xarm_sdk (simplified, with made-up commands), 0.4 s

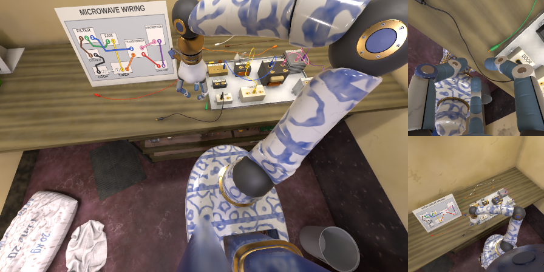R 382 133 992, 0 0 -100, 19 -98 0, 30, tips 0 -23 146, 20 12 146, -20 11 146. Base. Head -7 66. Camera -1 144 1455, 41 -5 -91, -12 -99 0
arm.set_servo_cartesian([382.3, 132.6, 992.2, 180.0, 0.0, 11.2])
arm.set_gripper_position(178)
arm.move_thumb(0.0, -22.9, 146.3)
arm.move_index(19.7, 11.7, 146.4)
arm.move_middle(-19.9, 11.2, 146.5)
base.move(0.0, 0.0, 0.0)
head.move(-6.9, 65.9)

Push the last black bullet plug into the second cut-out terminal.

arm.set_servo_cartesian([382.1, 132.3, 992.3, 180.0, 0.0, 11.2])
arm.set_gripper_position(180)
arm.move_thumb(0.0, -23.0, 146.3)
arm.move_index(19.6, 12.0, 146.2)
arm.move_middle(-20.8, 11.9, 146.4)
base.move(-10.0, 28.2, 0.0)
